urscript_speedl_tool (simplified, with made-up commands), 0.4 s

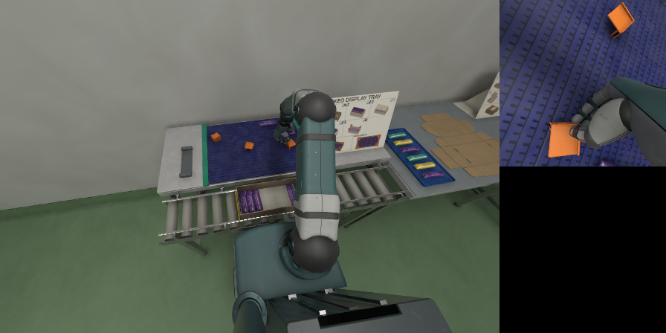R 210 716 657, 59 80 -4, -78 59 22, 0, tips 15 38 124, 21 54 125, 4 52 124. Base. Head -7 56. Camera 1610, 0 83 56, 100 0 0

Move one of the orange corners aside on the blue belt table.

speedl(in_tool([-0.001, 0.002, 0.002, 0.00, 0.00, 0.00]), a=5)
rq_move(255)
set_thumb([-0.002, -0.006, 0.003])
set_index([0.001, 0.005, 0.003])
set_middle([0.000, 0.000, 0.000])
set_base([0.000, 0.000, 0.000])
set_head([0.00, 0.00])
